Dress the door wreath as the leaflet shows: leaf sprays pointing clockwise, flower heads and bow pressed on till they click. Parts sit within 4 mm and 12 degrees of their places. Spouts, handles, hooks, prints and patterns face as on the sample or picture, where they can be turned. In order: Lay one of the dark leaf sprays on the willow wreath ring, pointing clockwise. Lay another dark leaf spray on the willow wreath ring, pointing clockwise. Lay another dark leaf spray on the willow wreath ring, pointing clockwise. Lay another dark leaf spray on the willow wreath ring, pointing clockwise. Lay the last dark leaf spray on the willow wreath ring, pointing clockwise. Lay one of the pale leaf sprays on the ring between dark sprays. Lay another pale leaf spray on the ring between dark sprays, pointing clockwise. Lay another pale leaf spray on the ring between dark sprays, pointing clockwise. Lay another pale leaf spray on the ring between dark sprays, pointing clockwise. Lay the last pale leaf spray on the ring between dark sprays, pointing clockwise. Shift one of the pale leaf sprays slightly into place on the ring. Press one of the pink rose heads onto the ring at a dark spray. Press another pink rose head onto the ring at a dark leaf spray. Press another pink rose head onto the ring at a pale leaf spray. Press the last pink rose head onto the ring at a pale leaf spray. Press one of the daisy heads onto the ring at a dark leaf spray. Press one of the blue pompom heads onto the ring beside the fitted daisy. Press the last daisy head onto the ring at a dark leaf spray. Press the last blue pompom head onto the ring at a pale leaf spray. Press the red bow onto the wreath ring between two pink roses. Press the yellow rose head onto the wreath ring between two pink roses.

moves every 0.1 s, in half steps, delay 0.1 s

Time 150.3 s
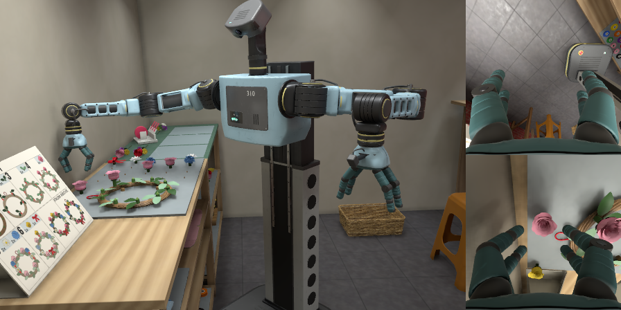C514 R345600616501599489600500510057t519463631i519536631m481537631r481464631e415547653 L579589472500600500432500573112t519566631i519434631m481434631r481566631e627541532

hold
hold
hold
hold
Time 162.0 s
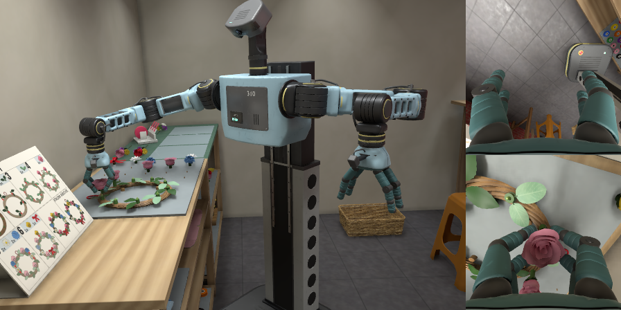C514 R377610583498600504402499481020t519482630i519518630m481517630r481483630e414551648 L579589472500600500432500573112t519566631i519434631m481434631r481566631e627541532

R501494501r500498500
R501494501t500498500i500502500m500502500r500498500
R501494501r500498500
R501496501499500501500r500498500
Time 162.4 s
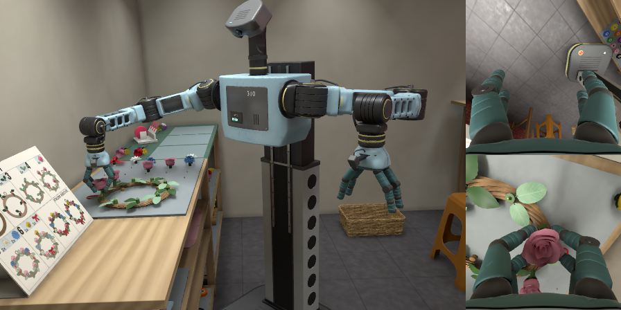C514 R377609583498600504402499481022t519481631i519519631m481519630r481481631e414551648 L579589472500600500432500573112t519566631i519434631m481434631r481566631e627541532

R500496500497500503500
R500498500493500505500
R500498500492500506500
R500498500491500508500
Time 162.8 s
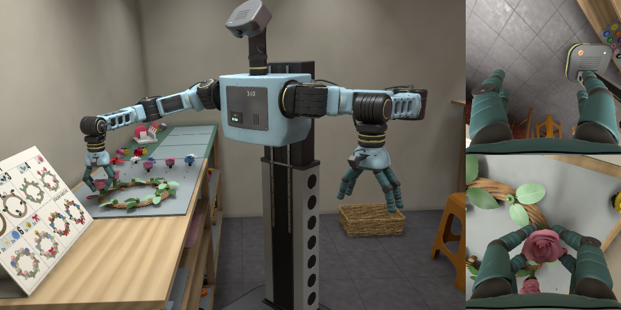C514 R377609583496600502402497481025t519480631i519520631m481520630r481480631e415551649 L579589472500600500432500573112t519566631i519434631m481434631r481566631e627541532

R500498500492500506500
R501498501492500506500
R501498501495500506500
R501498501496500504500
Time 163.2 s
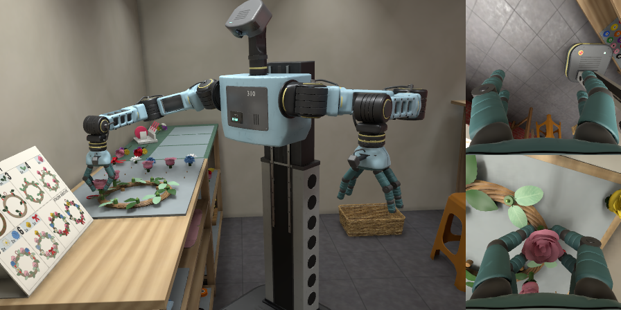C514 R377608583492600498402492481025t519480631i519520631m481520630r481480631e415550652 L579589472500600500432500573112t519566631i519434631m481434631r481566631e627541532

R500498500497500503500
hold
hold
hold
hold
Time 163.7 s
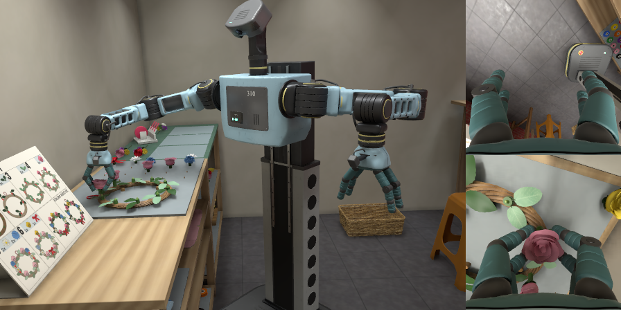C514 R377608583491599496402490481025t519480631i519520631m481520630r481480631e416550653 L579589472500600500432500573112t519566631i519434631m481434631r481566631e627541532

hold
R501498501
R501496501
hold
R501496501501500499500
R501496501504500498500
R501496501505500497500
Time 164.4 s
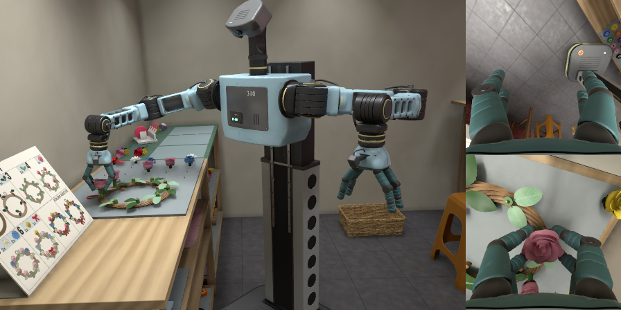C514 R377608583491600497402491481025t519480631i519520631m481520630r481480631e416550653 L579589472500600500432500573112t519566631i519434631m481434631r481566631e627541532

R502498504507500495500
R502498504510500495500
R503498503511500494500
R503498503511500494500
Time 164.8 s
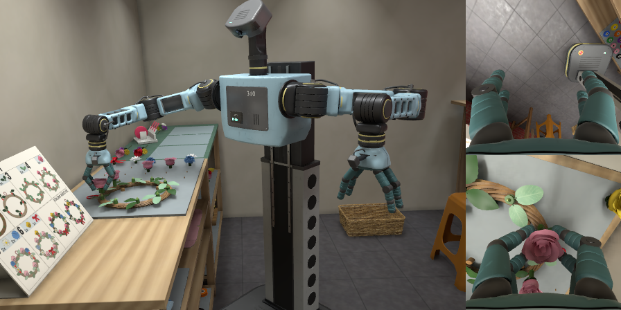C514 R377608583494600501402494481025t519480631i519520631m481520630r481480631e415550651 L579589472500600500432500573112t519566631i519434631m481434631r481566631e627541532

R501498501510500495500
R501498501507500495500
R500498503505500497500
hold
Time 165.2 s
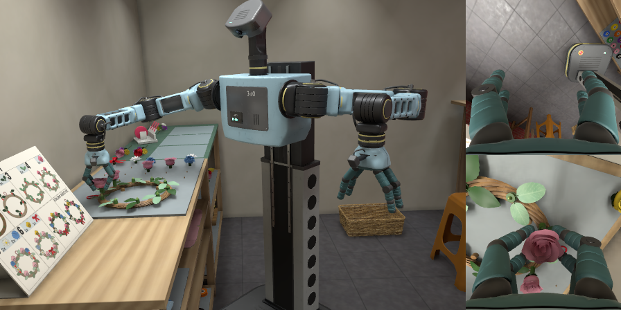C514 R377607583497600506402498481025t519480631i519520631m481520630r481480631e414551648 L579589472500600500432500573112t519566631i519434631m481434631r481566631e627541532

hold
hold
R501502501
R501504501
hold
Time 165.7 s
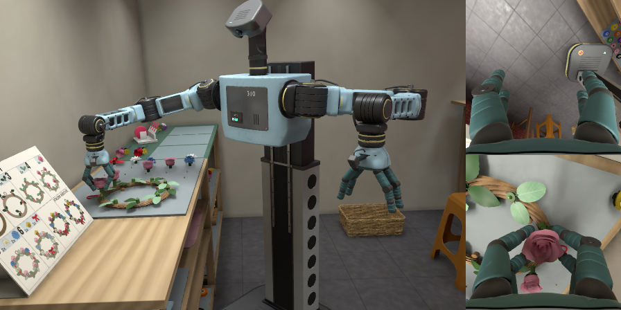C514 R377608583497600507402499481025t519480631i519520631m481520630r481480631e414551647 L579589472500600500432500573112t519566631i519434631m481434631r481566631e627541532

R500504500
R500506500
R501508501
R501508501499500501500
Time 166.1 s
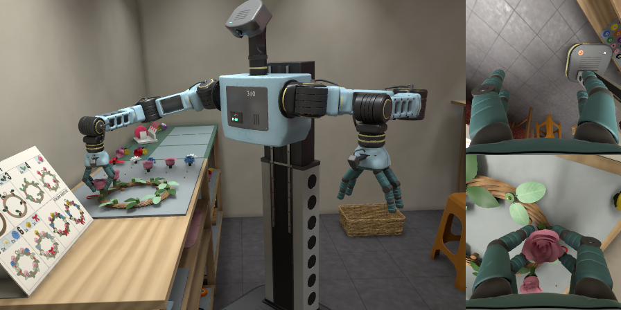C514 R377609583497600507402499481025t519480631i519520631m481520630r481480631e414551647 L579589472500600500432500573112t519566631i519434631m481434631r481566631e627541532

R501508501
R501506501
R501506501
Rt500499500i500501500m500502500r500499500
